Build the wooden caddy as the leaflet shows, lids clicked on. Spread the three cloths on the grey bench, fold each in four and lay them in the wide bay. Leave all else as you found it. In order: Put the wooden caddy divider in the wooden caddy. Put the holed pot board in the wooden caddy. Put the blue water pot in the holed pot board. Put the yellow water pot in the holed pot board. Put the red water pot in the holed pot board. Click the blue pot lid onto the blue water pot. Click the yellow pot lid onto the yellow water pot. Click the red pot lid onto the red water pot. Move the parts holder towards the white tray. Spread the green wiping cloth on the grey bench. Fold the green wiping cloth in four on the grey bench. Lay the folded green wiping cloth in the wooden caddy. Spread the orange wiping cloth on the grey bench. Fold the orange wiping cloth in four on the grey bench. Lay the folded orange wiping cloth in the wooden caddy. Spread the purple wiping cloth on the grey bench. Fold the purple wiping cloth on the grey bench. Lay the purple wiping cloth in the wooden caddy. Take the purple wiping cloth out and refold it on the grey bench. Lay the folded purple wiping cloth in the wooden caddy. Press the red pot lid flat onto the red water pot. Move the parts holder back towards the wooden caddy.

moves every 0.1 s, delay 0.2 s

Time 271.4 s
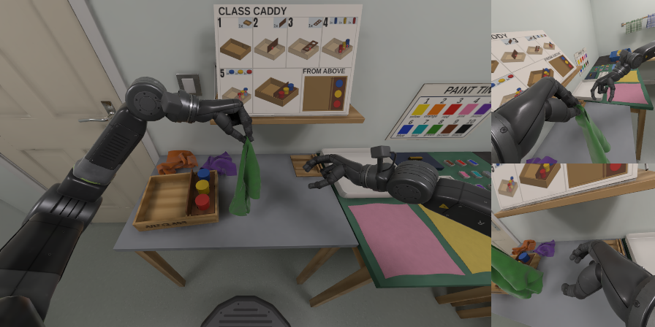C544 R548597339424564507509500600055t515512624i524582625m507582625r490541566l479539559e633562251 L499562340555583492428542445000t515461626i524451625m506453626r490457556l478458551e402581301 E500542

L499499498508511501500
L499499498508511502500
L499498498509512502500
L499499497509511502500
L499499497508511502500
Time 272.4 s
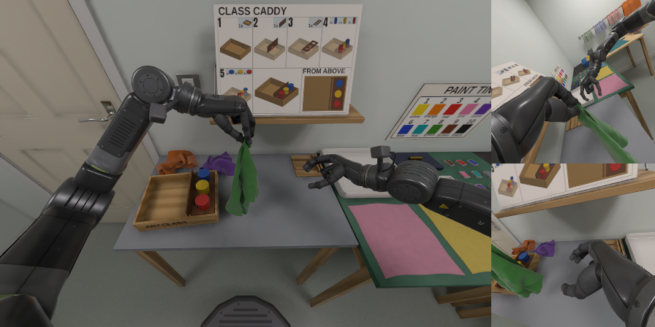C544 R548597339424564507509500600055t515512624i524582625m507582625r490541566l479539559e633562251 L499563339547588498412547492000t515461626i524451625m506452626r490457556l478458551e408580305 E500542

L499499497508511502500
L499499498509511502500
L499498498509511502500
L499498498508511502500
L499499497508511502500
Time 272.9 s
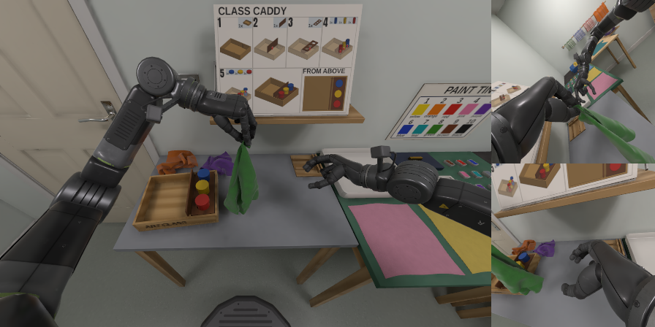C544 R547598339424564507509500600055t515512624i524582625m507582625r490541566l479539559e633562251 L499563339544590503411543518000t514461626i524451625m506452626r490457556l478458551e412579307 E500542

L499500497509511502500
L499499497507509502500
L499499498505506501500
L498499499502503501500
hold
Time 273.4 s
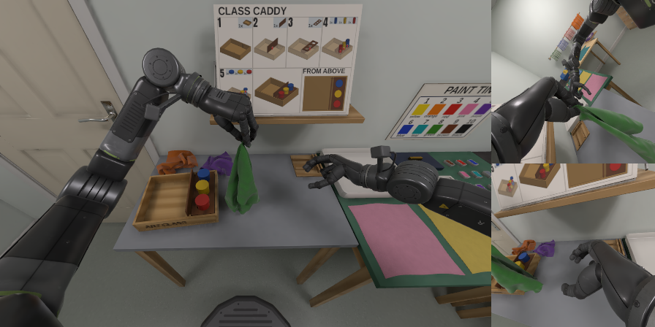C544 R548598339424564507509500600055t515512624i524582625m507582625r490541566l479539559e632562251 L499563338542591508415535540000t514461626i524451625m506452626r490457556l478458551e415576309 E500542

hold
hold
hold
hold
hold
